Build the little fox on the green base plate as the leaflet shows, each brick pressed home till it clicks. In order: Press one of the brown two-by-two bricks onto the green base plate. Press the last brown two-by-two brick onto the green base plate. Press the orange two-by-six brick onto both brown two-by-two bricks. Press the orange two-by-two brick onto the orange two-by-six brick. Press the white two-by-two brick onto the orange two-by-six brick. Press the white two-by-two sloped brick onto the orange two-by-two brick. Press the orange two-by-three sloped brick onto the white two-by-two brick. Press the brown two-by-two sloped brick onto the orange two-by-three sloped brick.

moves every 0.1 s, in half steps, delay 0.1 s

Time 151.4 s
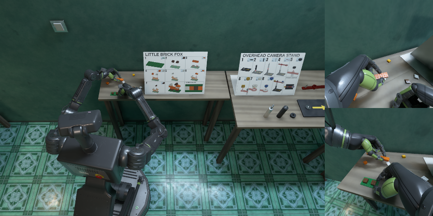C558 R426828495434575502503500600006t516532624i516563625m507543568r491540560l479540555e497829415 L419822519567574492486502401004t516468623i516440624m507456565r490459558l479459552e347825443

Rt499502500i500499500r499501498l500501498 L422494435500496500500t501492498i501507498m500499498r500499498
Rt499501500i499500500m500501499l500501499 L438494428500496500500t501491497i501508497
Rt499500500i500501500m500501501r500501501l500500501 L460494423500494500500r500499499l500500499
Rt499499500i500501500m500500503r500500502l501499502 L488496430500494500500t501490497i501510497r500499499
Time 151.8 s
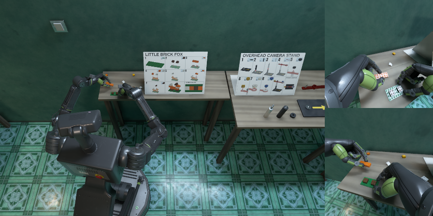C558 R426828495434575502503500600007t516532624i515564625m507544566r490541559l478541553e497829415 L405821505567574496491503400004t516467623i516441624m507455563r490458557l478459551e333831433

Rm500500504r500500503l501499503 L516502446500494500500
R501502498t499500500 L531508463500494500500r499499499
Rt499501500i500498500m500500502r500500502 L525512479500496500500t501494499i501505499
R500504497t499502500i500497500 L515510489500496500500t501498500i500502500r500499500
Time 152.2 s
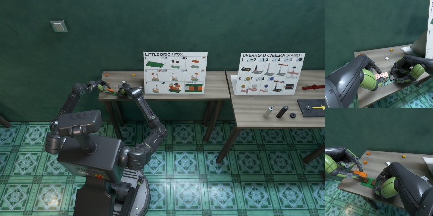C558 R426828495434575502503500600008t517532624i516564625m507544569r490541562l479540556e497829415 L408822497567574499495504400004t516467623i516441624m507455563r490458556l478459551e332835430

Rm500500499r500500499 Lm500500501r500500501l501500501
R500502497t499500500i500499500m500500499r500500499 Lt499499500i500501500
Lt498501502i500500502m500501511r500503510l501502509
Rt498498500i499500500m500500501r500500501 Lt498500502
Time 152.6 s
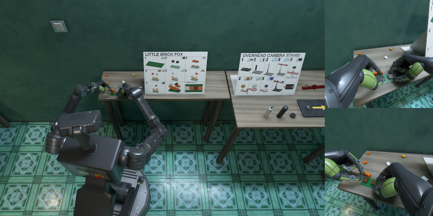C558 R426828495434575502503500600007t517532624i516563625m507544569r490541562l479540556e497829415 L410824496567574500497503400000t516464623i516444624m507456564r490458557l479459552e333836429

Rm500500502l500500501 Lt499499501i500502501
R500504497r500500502 Lt500495500i501506500
R500502497t499498500i500501500 L501498498502504501500t500507500i499496500
R500496497t499497500m500500502l500500501 L502498501501516506500t500520500i499478499
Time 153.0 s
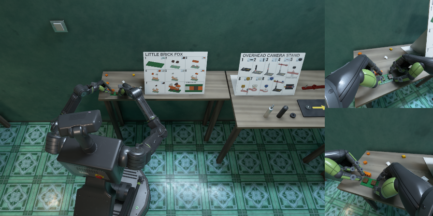C558 R426828495434575502503500600008t516531624i515564625m507544571r490541563l479540557e497829415 L409823496567574500496503400000t515462624i517446626m507457574r490460566l479461560e333836429

R501488498t499495501i500503500r500500502l500500502 L502496504500528510500t500528500i499470500
R504480498t499495501i500504500m499500502 L501496506501534511500
R513474497m499500502 L502494504502534510500
R528474497r500499501l501499501 L503494503502534510500
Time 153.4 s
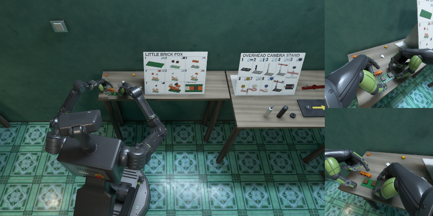C558 R426825495434576502503500600014t515526625i515567625m506544573r490541565l478540559e497828416 L409824497560579487476503403037t515489625i516418626m507456574r490460566l479461560e332832433

R541482498m500500501 L503496500502534510500
R545494496 L504496501505534509500
R544506495 L503496503505534509500
R532508496 L503496503505534509500
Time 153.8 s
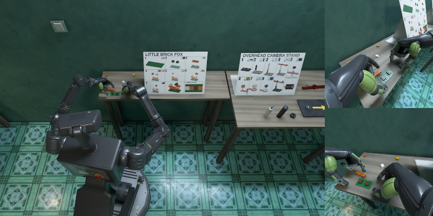C558 R434823495435576502503500600016t515525625i516568625m506544574r490540566l479539560e501826414 L410823497550583475452503412040t515491624i516416626m507456574r490460566l479461560e334826438

R521504497 L503496503506534508500
R510500498 L503496503506534508500
L502496504508534509500
L501494508508532509500
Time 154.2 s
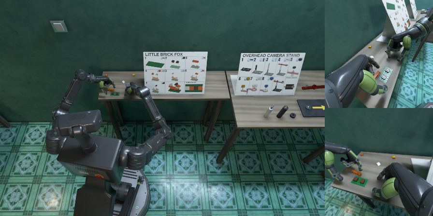C558 R438824495434576502503500600016t515525625i516568625m506544574r490540566l479539560e504827412 L410823498537587467431502428040t515491624i516416626m507456574r490460566l479461560e338821443

L501494511508532506500
L503492515508534506500
L502490520509534508500
L502490520511534506500
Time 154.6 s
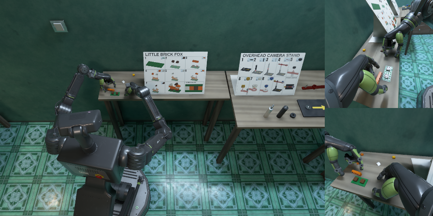C558 R438824495435576502503500600016t515525625i516568625m506544574r490540566l479539560e504827412 L409822501524590465415501447040t515491624i516416626m507456574r490460566l479461560e343814448

L501492521511534506500i499499499
L499492520511534506500
L500494518510534503500
L501500511512534502500
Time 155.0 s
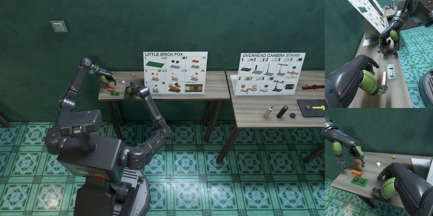C558 R438824495435576502503500600016t515525625i516568625m506544574r490540566l479539560e504827412 L409821506510594467404501474040t515491624i515416625m507456574r490460566l479461560e354801454

L501504506512534502500
L500506503512534502500
L501506498512534502500
L503504497512534502500
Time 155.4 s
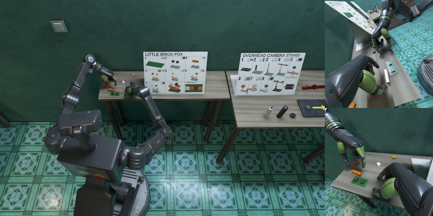C558 R438824495434576502503500600016t515525625i516568625m506544574r490540566l479539560e504827412 L409823508502596472400501496040t515491624i515415625m507456574r490460566l479461560e359796455

L500500497510528500500
L500498497507516501500
L500498497
hold
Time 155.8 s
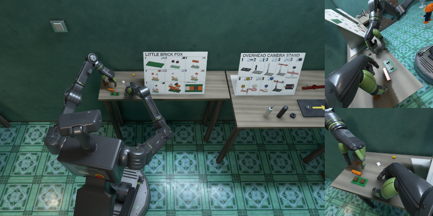C558 R438824495434576502503500600016t515525625i516568625m506544574r490540566l479539560e504827412 L409823508497598478401500513040t515491624i515415625m507456574r490460566l479461560e364791456

hold
L504508483499502502500
L507518470
L505526475500502500500
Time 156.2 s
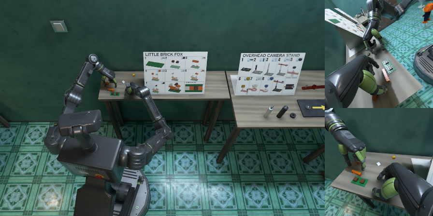C558 R438824495434576502503500600016t515525625i516568625m506544574r490540566l479539560e504827412 L410825506496597478401499514040t515491624i515415625m507456574r490460566l479461560e364793456

L499526489
L501518496
hold
hold
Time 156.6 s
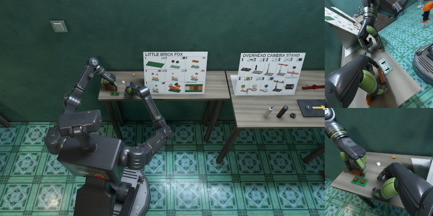C558 R438824495434576502503500600016t515525625i516568625m506544574r490540566l479539560e504827412 L410829504497597478401500514040t515491624i515415625m507456574r490460566l479461560e361800455

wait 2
L500500497
hold
L498500499
L498500499
L500502497
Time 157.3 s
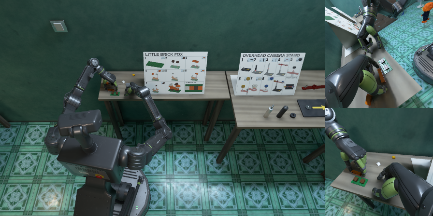C558 R438824495434576502503500600016t515525625i516568625m506544574r490540566l479539560e504827412 L410830504497597478401500514040t515491624i515415625m507456574r490460566l479461560e361800455

hold
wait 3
Lt499495500i500506500
Lt500495500
Li501506500
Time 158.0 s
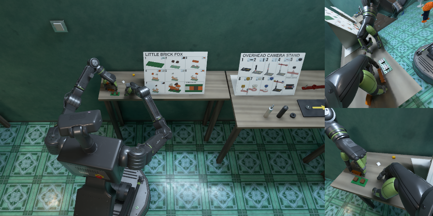C558 R438824495434576502503500600016t515525625i516568625m506544574r490540566l479539560e504827412 L410830504496597478401499514038t515491624i515418625m507456574r490460566l479461560e361800455

Li501505500
Li500505500
Lt500501500i500504500
Li500504500
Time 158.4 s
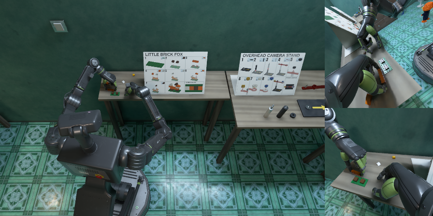C558 R438824495434576502503500600016t515525625i516568625m506544574r490540566l479539560e504827412 L410830504496597478401499514034t515489624i515425625m507456574r490460566l479461560e361800455

Li500504500
Li500504500
Li500504500
Li500504500
Li500504500
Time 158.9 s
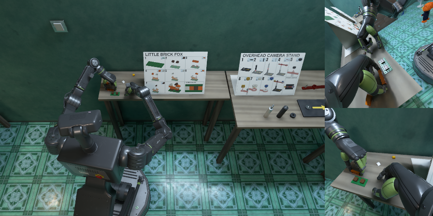C558 R438824495434576502503500600016t515525625i516568625m506544574r490540566l479539560e504827412 L410830504497597478401500514033t516490624i515429625m507456574r490460566l479461560e361800455

Li500502500
Lt500493500i501504499r500500499l500500499
Lt500487499i501509498m500500497r500500497l500500497
Lt500483499i501513497
L500498497507498498500t500483498m500500497r500500497l501500497
L499492494521496497500t501483498i502513497m500500497r500500497l501499498
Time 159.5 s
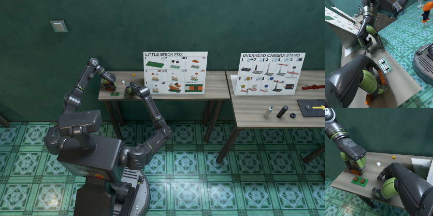C558 R438824495434576502503500600016t515525625i516568625m506544574r490540566l479539560e504827412 L410830504496598478401499514030t515489624i515431625m507456571r490460563l479461557e361800455

L498482493531494494500i502514497m500500497l501499498
L499470494535494495500m500500497r500500497l500500498
R500498497 L505470504535494495500m500500497l500500498
L513482519534494497500i502515496m500500497r500499497l500500498
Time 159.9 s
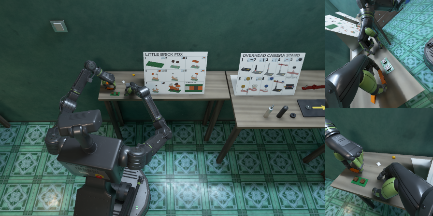C558 R438824495434576502503500600016t515525625i516568625m506544574r490540566l479539560e504827412 L410826504500600501400500510029t515487624i515430625m507456568r490460560l479460554e352807452

L517498527534494497500
L516506524534494497500m500500497r500499498l500499498
L512510517535494498500
L508510509535492498500
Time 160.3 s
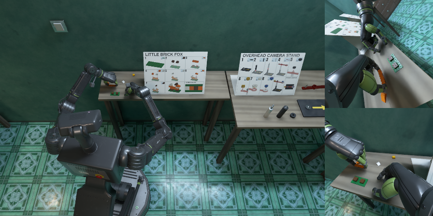C558 R438825495434576502503500600016t515525625i516568625m506544574r490540566l479539560e504827412 L413826511501597526400500505029t515488624i515430625m507456564r490459557l478459552e349811451

L504510501535494498500m500499499r500499499l500499499
L501510496535494498500
L502508494535494498500
L502506494534494500500r499498499
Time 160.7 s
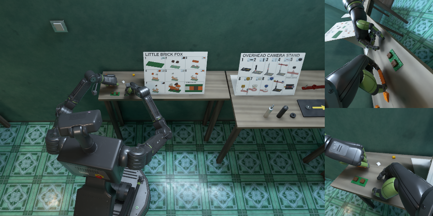C558 R438825495434576502503500600016t515525625i516568625m506544574r490540566l479539560e504827412 L414828512500586550400500500030t515488624i515430625m507455563r490459556l478458551e343818446

L501504493536494501500
L499502494536492501500
L502504494536494501500
L501504496534494502500
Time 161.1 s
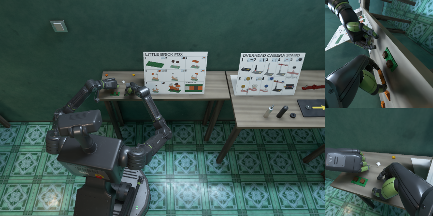C558 R438825495434576502503500600016t515525625i516568625m506544574r490540566l479539560e504827412 L414828512496568573400500494030t515488624i515430625m507455563r490457556l478458551e337827439

L501504496534494502500
L501504496536492501500
L502504494527494502500
L501502496514498502500
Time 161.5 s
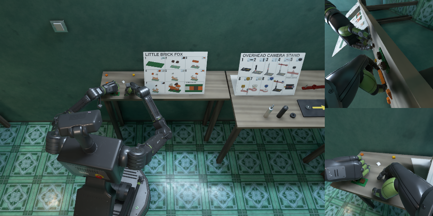C558 R438825495434576502503500600016t515525625i516568625m506544574r490540566l479539560e504827412 L414829512492551586401501490030t515488624i515430625m507455563r490457556l478458551e336832435

hold
hold
hold
L501502498
L503506500500498503500
